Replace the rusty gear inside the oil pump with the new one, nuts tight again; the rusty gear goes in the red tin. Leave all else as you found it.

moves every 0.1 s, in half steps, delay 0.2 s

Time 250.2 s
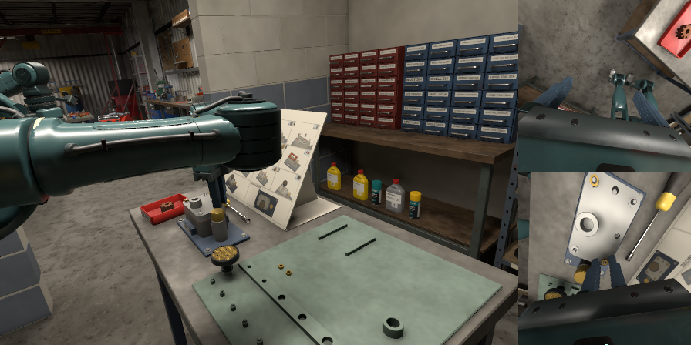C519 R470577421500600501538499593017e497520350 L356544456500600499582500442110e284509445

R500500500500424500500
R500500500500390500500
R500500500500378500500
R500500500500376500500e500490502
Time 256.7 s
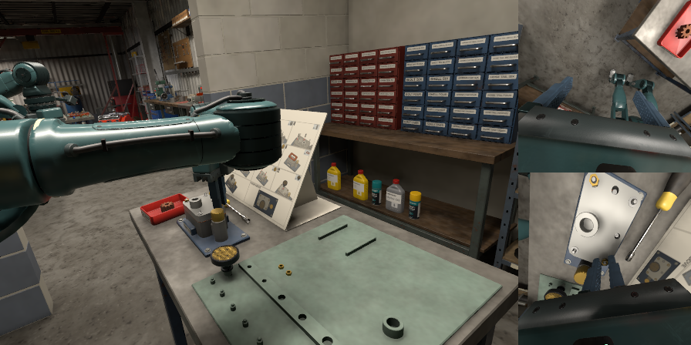C519 R470578420500600500537500593017e497520350 L356544456500600499582500442110e284510445

R500484500500476500500
R506476494500452500505
R516470480500424500500
R531474459500404500500
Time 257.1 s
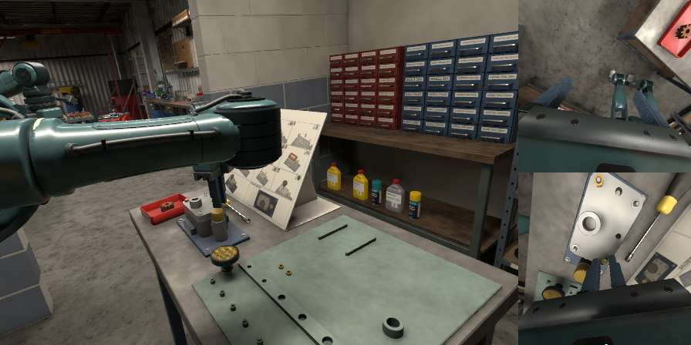C519 R470576420500600500530500595017e497519350 L356544456500600499582500442110e284510445

R547486441500396500500
R556502427500390500500
R560516421500388500500
R560528421498386500500e514504412
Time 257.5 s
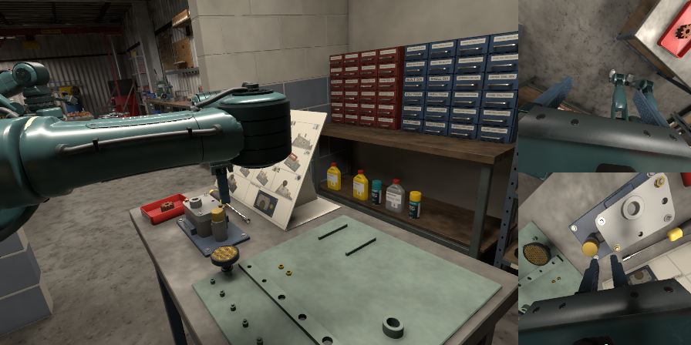C519 R476572413500600501468500595022e500517341 L356544456500600499582500442110e284510445

R560536423498384500500e508502416
R560542423500384500500e504502412
R558544421500384500500
R554540427500392500500
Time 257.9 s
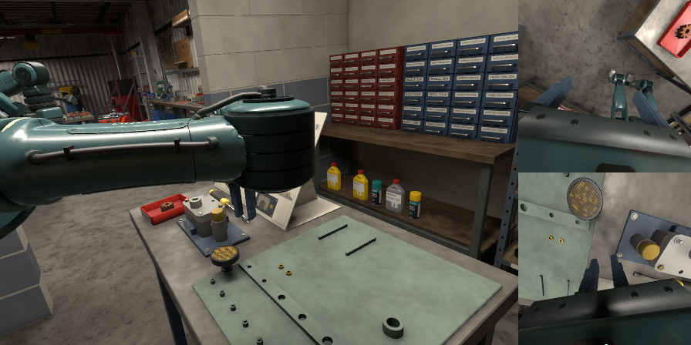C519 R488576397500600500409500541022e503518322 L356544456500600499582500442110e284509445

R548540435500404500500
R539536451500428500500
R523528471500456500500
R510516488498480500500
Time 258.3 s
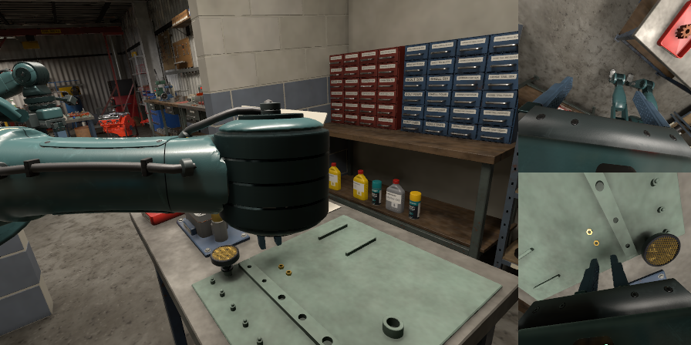C519 R500585381500600501406500465022e502519306 L356544456500600499582500442110e284510445

hold
hold
hold
R500506502
